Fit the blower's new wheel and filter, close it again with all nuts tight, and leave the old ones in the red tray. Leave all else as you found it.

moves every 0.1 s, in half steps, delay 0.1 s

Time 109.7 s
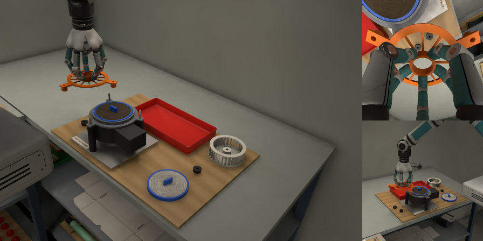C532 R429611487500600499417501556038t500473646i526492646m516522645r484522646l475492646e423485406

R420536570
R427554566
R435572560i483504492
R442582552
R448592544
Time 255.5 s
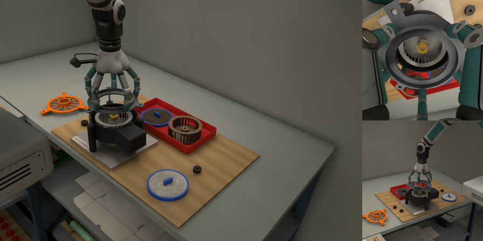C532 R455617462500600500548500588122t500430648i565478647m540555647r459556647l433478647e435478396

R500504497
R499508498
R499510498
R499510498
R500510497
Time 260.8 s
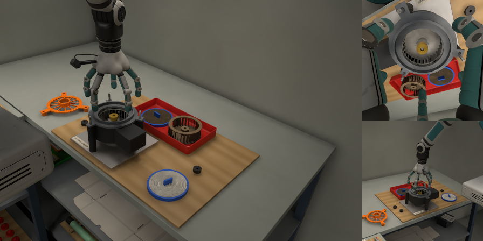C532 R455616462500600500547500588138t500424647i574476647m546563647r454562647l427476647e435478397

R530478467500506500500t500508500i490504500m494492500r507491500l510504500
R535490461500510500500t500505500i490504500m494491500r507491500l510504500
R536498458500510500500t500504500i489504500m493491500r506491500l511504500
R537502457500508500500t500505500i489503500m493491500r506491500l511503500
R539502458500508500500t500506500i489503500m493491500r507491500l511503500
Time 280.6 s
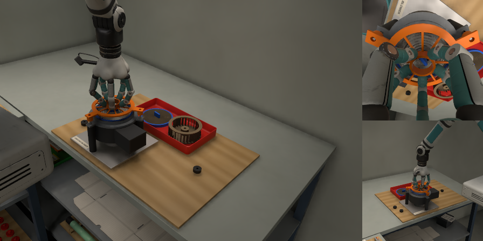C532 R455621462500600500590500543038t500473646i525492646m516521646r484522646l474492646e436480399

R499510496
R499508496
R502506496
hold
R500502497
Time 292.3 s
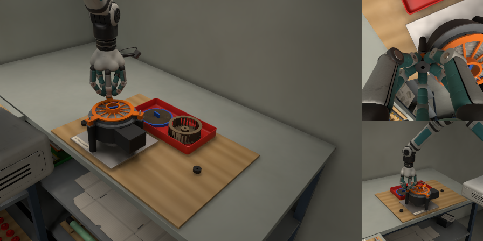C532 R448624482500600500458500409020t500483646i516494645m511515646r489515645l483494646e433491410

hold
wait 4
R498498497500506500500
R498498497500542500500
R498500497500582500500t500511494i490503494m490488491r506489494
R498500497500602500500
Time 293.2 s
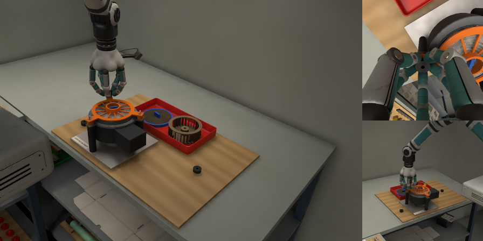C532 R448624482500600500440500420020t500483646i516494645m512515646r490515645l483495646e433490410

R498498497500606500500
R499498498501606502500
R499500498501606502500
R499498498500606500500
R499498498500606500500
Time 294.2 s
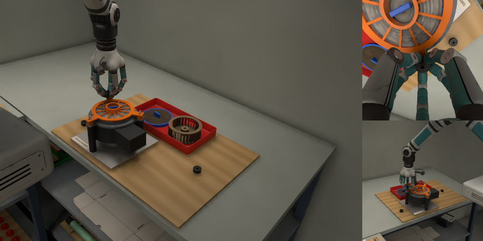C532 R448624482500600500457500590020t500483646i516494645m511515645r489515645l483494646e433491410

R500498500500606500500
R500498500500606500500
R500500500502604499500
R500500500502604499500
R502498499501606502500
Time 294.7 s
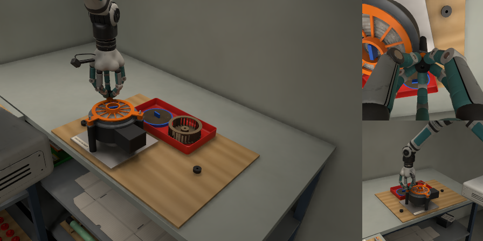C532 R448624482501600499550500586020t500483646i516495645m511515645r489515645l483494646e432491410

R502500499501606502500t501511494i491502496m490489492
R500500497500606500500
R500498497502604499500
R500500497502604499500
R500500497500604500500
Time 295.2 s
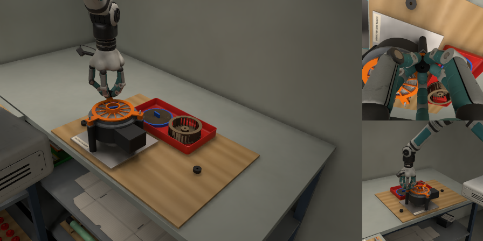C532 R448624482500600500599500516020t500483646i516495645m511515645r489515646l483494646e433491410

R500500497501606502500
R500500497500606500500
R500500497500604500500
R500500497502604499500
R499500496502604499500
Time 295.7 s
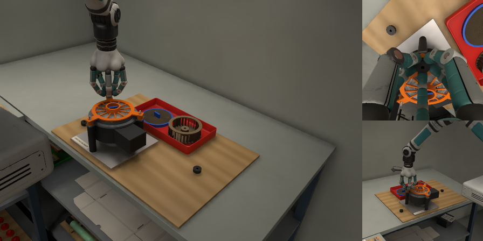C532 R448624482500600500561500421020t500483646i516495645m511515645r489515646l483494646e433491410

R499500496500604500500
R500500497500594500500
R499500496500558500500
hold
hold
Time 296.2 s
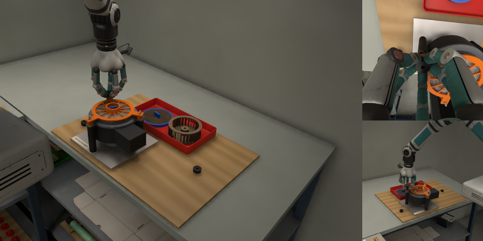C532 R448624482500600500501500400020t500483646i516495645m511515645r489515646l483494646e433491410

Rt501511494m491489492r506490494l510506494
Rt500505498i495501498m496495497r503495498l505503498
Rt500499500i499500500m499500500r500500501l500500501
R499500496500498500500i501500500m500501500r499500500l499500500
R499500496500490500500r499500500
R500500497500454500500t500500499i501500499m500501499r499501499l499500499
R500500497500416500500t500499500i501499500m501501500l498500500
R500498497500398500500t500496500i503498500m502503500r498503500l496499500
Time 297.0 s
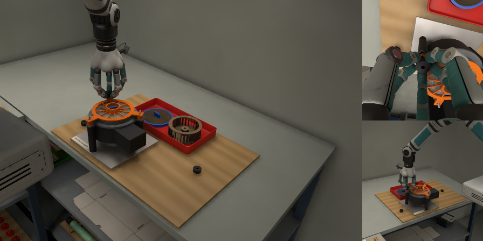C532 R448624482500600500523500403024t500481646i519495646m512517646r488516646l481493646e433491410

R500496497500396500500i503498500m502502500
R500496497500396500500i502499500m501501500r499502500
R500498497500396500500t500498500i502499500l498500500
R500498497500396500500m500501500r500501500
R500498497500396500500t500498501i502500501m501501501r499501501
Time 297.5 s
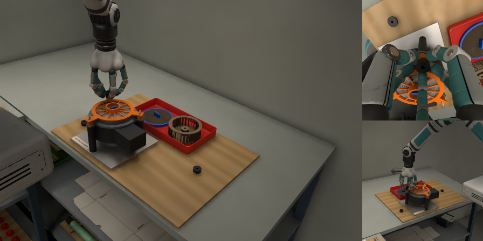C532 R448624482500600500594500465031t500477646i522493646m514519646r486519646l478493646e433491410

R500498497500396500500i501500501
R500498497500396500500
R500498497500396500500
R500496497498396501500
R500496497498396501500
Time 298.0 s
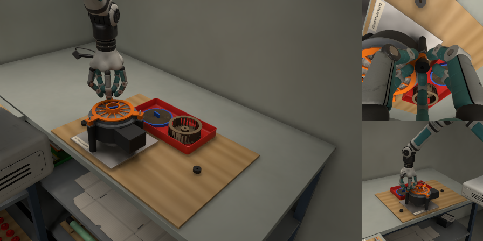C532 R448624482500600500576500565034t500475647i523492647m515520647r485520647l477493646e433491410

R500498497500396500500
R502498496500396500500
R500498497500396500500
R500498497500396500500
R500498497500394500500
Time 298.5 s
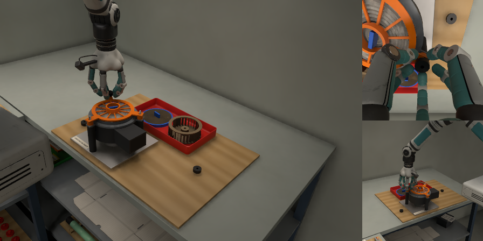C532 R448624482500600500489500599034t500475647i523492647m515520647r485520647l477493646e433491410

R500498497500394500500
R500498497500396500500
R500496497500396500500
R500496497500396500500
R500498497500396500500
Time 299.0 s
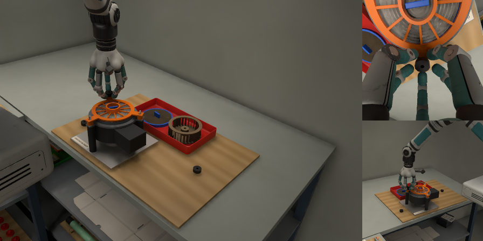C532 R448624482500600500411500546034t500475647i523492647m515520647r485520647l477493646e433491410

R500498497500396500500
R500498497500396500500
R500498497500396500500
R500498497500396500500
R500498497500396500500
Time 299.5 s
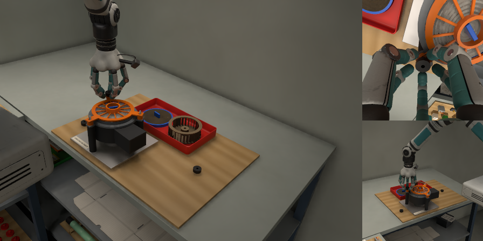C532 R448624482500600500408500461034t500475647i523492647m515520647r485520647l477493646e433491410

R500496497500396500500
R502496496500406500500
R502498496501444502500
R500498497501480502500
hold
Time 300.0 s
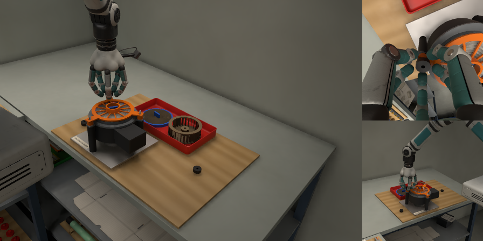C532 R448624482500600500458500409034t500475647i523492647m515520647r485520647l477493646e433491410

hold
Rt500503500i498501500m499499500r502498500l501500501
R500498497500502500500t500506500i495501500m497496500r503496500l504501501
Rt500506500r504496500l504501500
R500498497500504500500t500506500i495502500m497496500r504496500l506502500
R500498497500516500500i495502500m497496500r503496500l505502500
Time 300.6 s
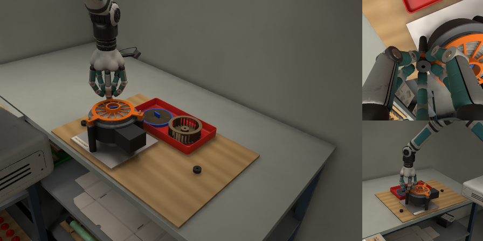C532 R448624482500600500458500409024t500481647i520493647m513517647r488516647l480494647e433491410

R500498497500534500500t500503498i496502498m497497498r502497498l504501498
R499498496500566500500t500506496i491503495m494493495r505492495l507502495
R499500496500592500500i491504494r505492494l508502495
R500498497500604500500t500507496i490504494m494492495r506492494l509502495
R500496497500606500500t500508495i488505493m493491494r507491493l510503494
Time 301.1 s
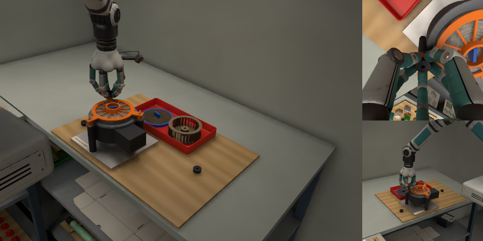C532 R448624482500600500422500438020t500482646i518493647m511515646r489514646l483495646e433491410

R500496497500608500500t500509495i487506492m492490493r508490493l512503493
R499496496500608500500t500510495i486506492r508489493
R499496496500606500500
R499496498500606500500
R499496498500608500500
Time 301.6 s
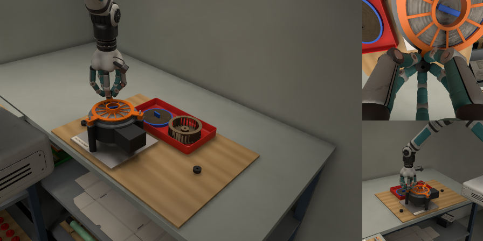C532 R448624482500600500405500532019t500483646i517493646m511514646r489514646l483495646e433491410

R499496498502608499500
R499496498502606499500
R499496498500606500500
R499496498501606502500
R499496498501606502500i487506492r510490492
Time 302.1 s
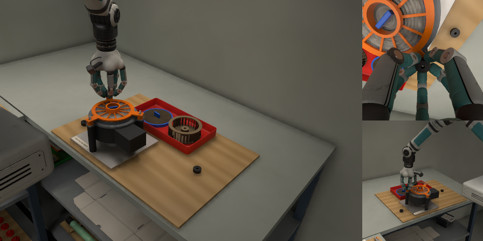C532 R448624482500600499485501599019t500483646i517493646m511514646r489514646l483494646e433491410

R499496498500608500500
R499496498500608500500
R499496498502606499500
R499496498502606499500
R500496500501606502500
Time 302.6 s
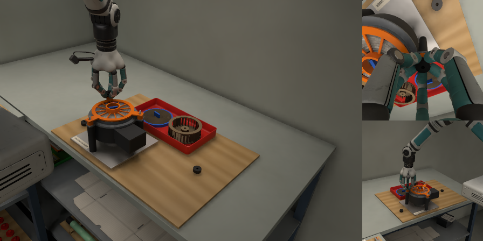C532 R448624482500600500575500566019t500483646i517494646m511515646r489514646l483495646e432491410

R500496500501608502500
R502496499500608500500
R502496499502606499500
R500496497502606499500
R500496497500608500500
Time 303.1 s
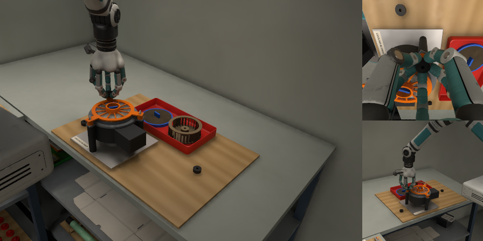C532 R448624482500600500596500473019t500483646i517494646m511515646r489514646l483495646e433491410

R500496497500608500500
R500496497502606499500
R500496497502606499500
R500496497500606500500m493489493l512501494
R500496497500586500500
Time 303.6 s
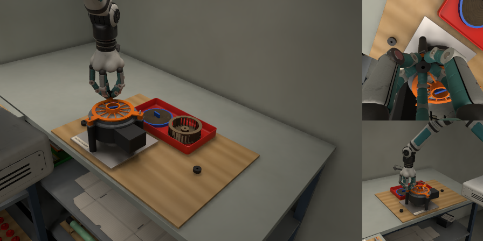C532 R448624482500600500539500408019t500483646i517494646m511515646r489514646l483495645e433491410

R500496497500546500500
Rt500508496i489506494m494491494r509492494l510501495
Rt500506497i491505495m495493496r507494496l507500497
hold
Rr507493495
hold
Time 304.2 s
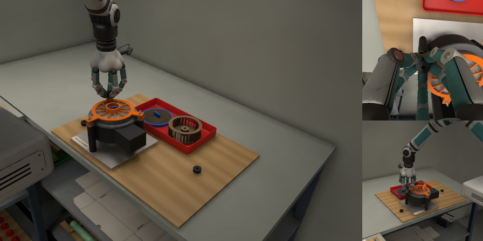C532 R448624482500600500500500400020t500483646i518494646m511515646r489515646l483494646e433491410

hold
R502496496
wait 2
Rt500504498i495503497m497496497r504496497l504500498
Rt500501500i499500500m500499500r501500500l501500500
Rt500499500i501500500m500501500r500501500l499500500
R500496497500492500500m500501500r500501500
R500496497500454500500t500499499i501500499m501501499r500501499l499500499
R500498497500416500500m501501500r500501500l499499500
R499498496501400502500t500496500i504499500m503503500r498503500l496498500
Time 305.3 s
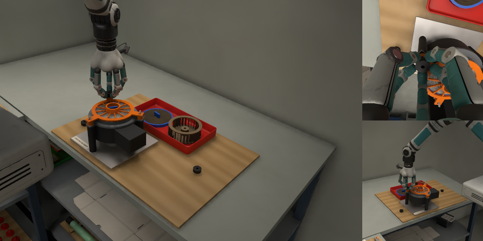C532 R448624482500600500523500403024t500481646i519493646m512517646r488517646l481494646e433491410

R499498496501396502500t500495500i503499500r498503500
R500496497500396500500
R500498497500396500500i502500500
R500498497500396500500
R502498496500396500500l499500500
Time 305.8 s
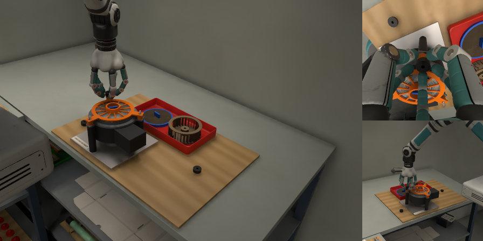C532 R448624482500600500596500473033t500475646i523493646m515519646r486520646l477492646e433491410

R500496497500394500500i501500501m500501501l499500501
R500498497500394500500
R500498497500396500500
R500498497500396500500
R500496497500396500500
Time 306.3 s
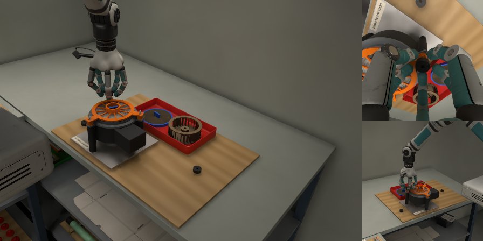C532 R448624482500600500582500557033t500475646i524493647m515520647r486520646l476492647e433491410

R500498497500396500500
R500498497500396500500
R500498497500396500500
R500496497500396500500
R500498497500396500500
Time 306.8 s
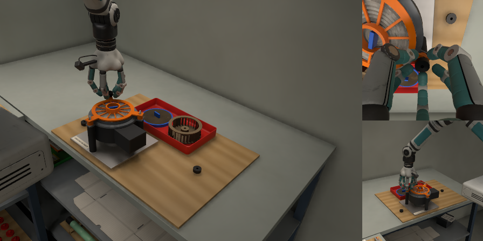C532 R448624482500600500499500600033t500475646i524493647m515520647r486520646l476492647e433491410

R500498497500396500500
R500498497500394500500
R500496497500394500500
R500496497500396500500
R500498497500396500500
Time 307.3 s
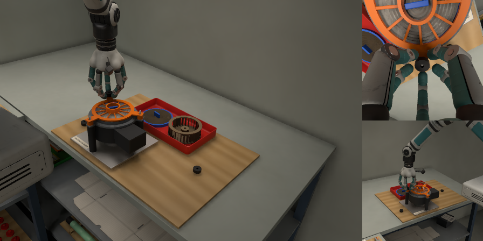C532 R448624482500600500416500554033t500475646i524493647m515520647r486520646l476492647e433490410

R500498497500396500500
R500498497500396500500
R502498496500396500500
R502498496500396500500
R500498497500396500500
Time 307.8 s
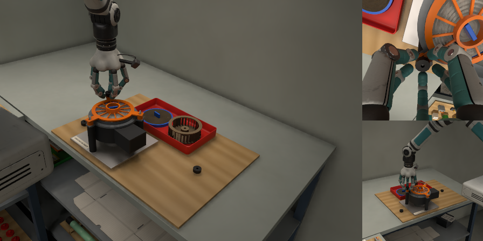C532 R448624482500600500408500461033t500475646i524493647m515520647r486520646l476492647e433491410

R500496497500396500500
R500496497500404500500
R500498497500442500500
hold
hold
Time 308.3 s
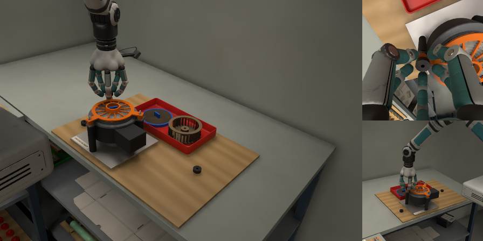C532 R448624482500600499458500409033t500475646i524493647m515520647r486520646l476492647e433491410

Ri499500500m499499500l501501500
Rt500503501i496501500m497496500r502497501l504502500
Rt500504501i495501500m497495500r502496501l506502500
Rt500505500i495502500m496495500r503496500l506502500
R500498497501504502500t500506499i494502499m497495499r504495499l505501499
R500498497503518500500t500503499i497501498m498497498r503496498l504501498
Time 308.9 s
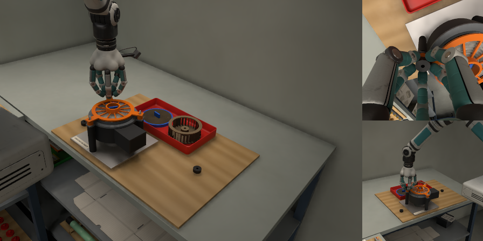C532 R448624482500600500457500410023t500480647i519494647m512516648r489516647l482494647e433491410

R500496497502536499500t500506497i492502495m494492495r505493495l508502495
R500496497500564500500t500509495i488504493m491488492r508488492l513504492
R500496497500590500500t500510494i486505492m490488491r508487492l514504492
R500496497500604500500i487505493
R500496497500606500500
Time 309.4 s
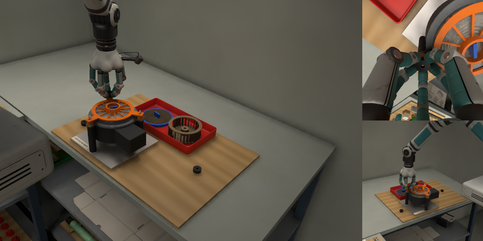C532 R448624482500600500416500446020t500481646i517494646m511514646r490515646l484495646e433491410

R500496497500606500500t500510495
R500496497500608500500
R500496497500608500500
R500496497500606500500
R500496497500606500500
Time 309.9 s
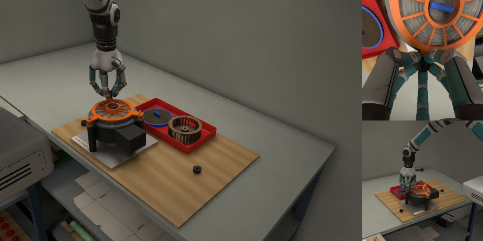C532 R448624482500600500413500550020t500481646i517494646m510514646r490514646l484494646e433491410

R500496497500606500500
R499496496500606500500i488506493m492489493r507488493l513505493
R499496496502606499500
R500496497502608499500
R500496497501608502500
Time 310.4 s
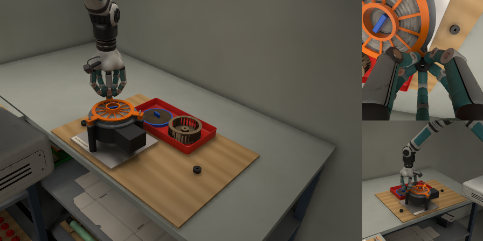C532 R448624482501600500485500599020t500481646i517494646m510515646r490514646l483495646e433491410

R500496497501606502500
R500496497500606500500
R500496497500606500500
R500496497500606500500
R500496497501608502500
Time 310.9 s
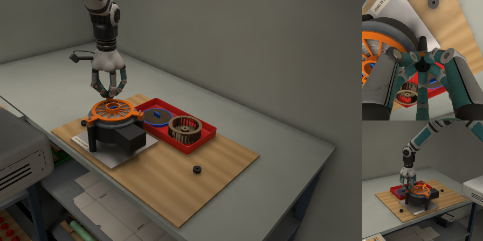C532 R448624482500600499581500559020t500481646i517495646m510515646r490514646l483495646e433491410

R500496497501608502500
R500496497500606500500
R499496498500606500500m493488493r507487492
R499496498502606499500
R500496497502606499500
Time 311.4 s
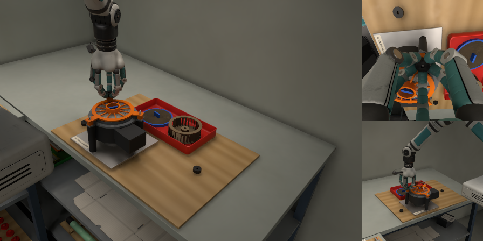C532 R448624482500600500596500473020t500482646i517495646m510515646r490515646l483495646e433491410

R500496497500606500500
R500496497500608500500
R500496497500608500500
R500496497502606499500
R500496497502586499500
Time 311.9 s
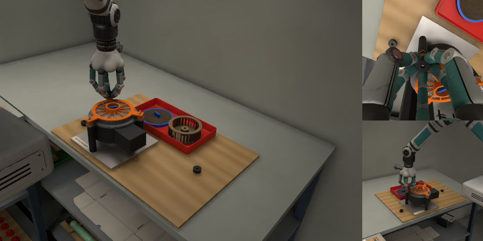C532 R448624482500600500530500405020t500482646i517495646m511515646r490514646l484495646e433491410

R500496497500544500500
hold
R500496497500502500500i489504494m493487492
hold
hold
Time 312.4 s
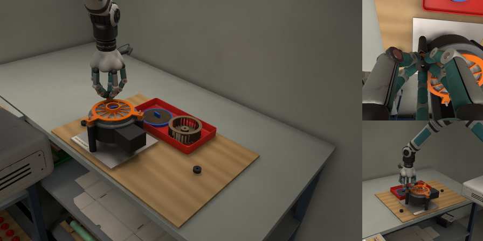C532 R448624482500600500500500400020t500482646i517494646m511515646r490514646l484495646e433491410

Rt500506497i494503497m496493496r504492496l507503496
R500496497501498502500t500501500i499500500m499499500r500499500l501500500
Rt500499500i501500500m500501500r500501500l499500500
R500496497500492500500r499500500
R500498497500454500500t500499499i501500499m501500499r499500499l499500499
R500498497500416500500m501500499r499501499
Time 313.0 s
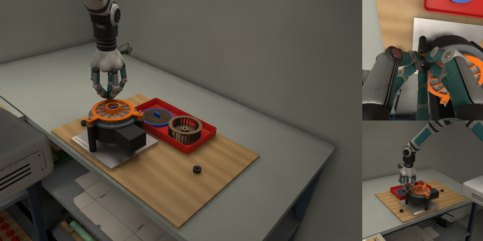C532 R448624482500600500516500401024t500480646i519494646m511517647r488516647l482494646e433491410

R500498497502398499500t500496500i504498500m503502500r498503500l496499500
R500498497500394500500t500497500i504498500m502503500l496499500
R500498497500392500500i502499500m502502500r499502500l497499500
R502498496500392500500t500499500i501500500m501502500r499502500l498499500
R502498496500394500500i501500501
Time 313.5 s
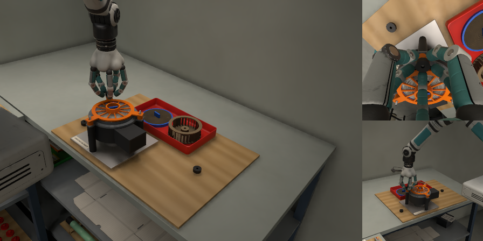C532 R448624482500600500586500449030t500477646i522493646m514519646r487518646l478493646e433491410

R500498497500394500500l499499500
R500498497500394500500t500499501
R500498497500394500500
R500498497500394500500
R500498497500392500500
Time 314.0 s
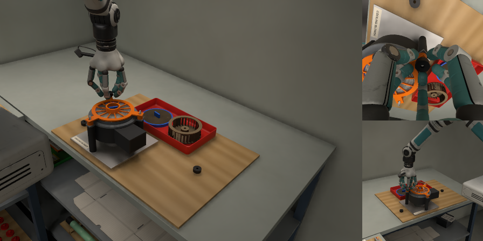C532 R448624482500600500585500553033t500475647i524493647m515520647r486520646l477492646e433491410

R500496497500392500500
R500496497500394500500
R500498497500394500500
R500498497500394500500
R500498497500394500500
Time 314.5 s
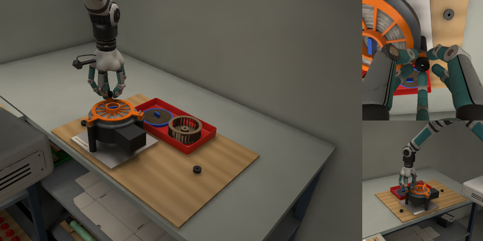C532 R448624482500600500511500599033t500475647i524493647m515520647r486520646l477492646e433491410

R500498497500394500500
R500498497500392500500
R500498497500392500500
R500498497500394500500
R500498497500402500500
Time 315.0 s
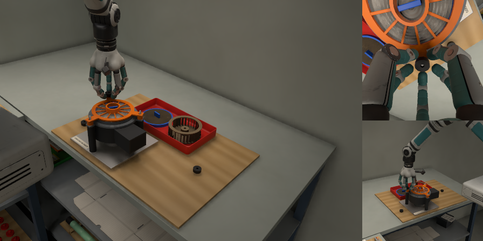C532 R448624482500600500416500555033t500475647i524493647m515520647r486520646l477492646e433491410

R500498497500438500500
R500498497500476500500
hold
hold
R502496496500502500500t500502500i498500500m499498500r501499500l500501501
Rt500506500i495501500m497496500r503496500l503502501
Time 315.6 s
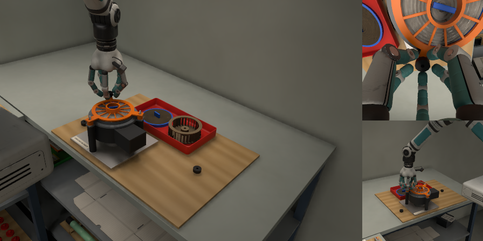C532 R448624482500600500404500529033t500475647i524493647m514520647r486520646l477492646e433491410

R500498497502502499500m497496500l504502500
R500498497502504499500t500506500i495502500m497496500r503496500l506502500
R499498496500516500500i495502500m497496500r503496500l506501500
R500498497500534500500t500503498i496501498m498497498r502497498l503501498
R500498497500564500500t500507496i491503495m494492495r505492495l508502495
